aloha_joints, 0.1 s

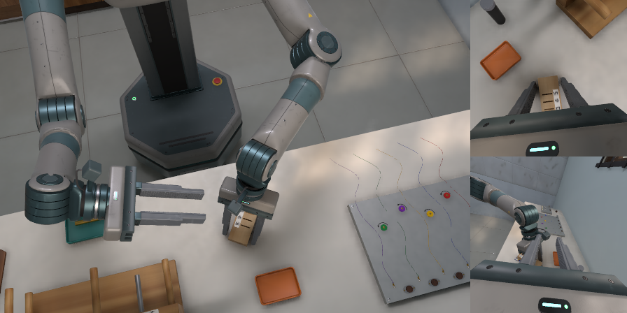R joints 60 4 -10 69 75 -88 124, 789 17 273, 16 92 -35, 98 -12 13, 40. L joints 69 22 -68 73 -117 75 -167, 799 97 21, 31 -22 -92, -54 -84 1, 64. Torso joints 655. Camera 1028 43 974, -42 9 -90, 24 97 -1
[1.206, 0.383, -1.184, 1.270, -2.048, 1.305, -2.911, 0.50, 1.054, 0.069, -0.175, 1.199, 1.315, -1.528, 2.156, 0.31, 0.655]

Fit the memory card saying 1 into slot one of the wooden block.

[1.208, 0.387, -1.184, 1.279, -2.049, 1.309, -2.906, 0.50, 1.054, 0.069, -0.175, 1.198, 1.315, -1.528, 2.156, 0.31, 0.655]
